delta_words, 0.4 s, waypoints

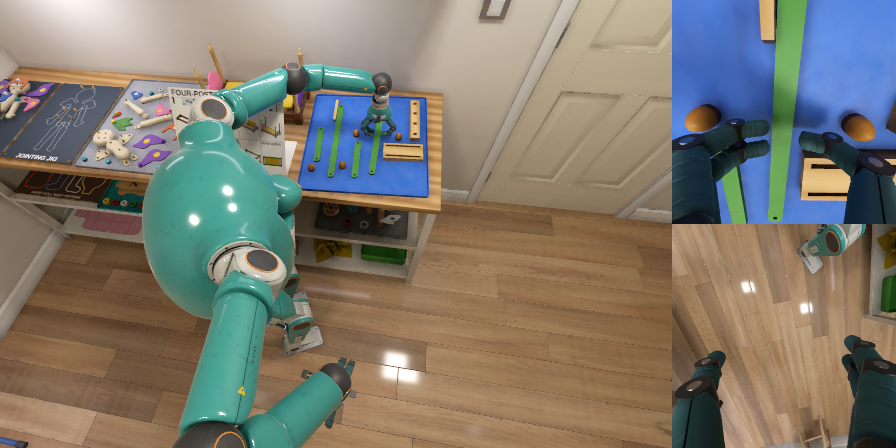R -45 960 74, 0 100 1, 32 -1 95, 126, tips 0 -75 146, 12 74 147, -12 74 147. L 111 997 990, 0 100 -1, 99 0 -15, 28, tips 0 23 130, 12 -22 130, -12 -22 131. Base. Camera 1024, -5 86 51, 100 5 0

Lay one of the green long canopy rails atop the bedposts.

R right 0i500500500m500500500 L left 2 down 24 away 1 cw 1 close 1t500500500i500500500m500501500
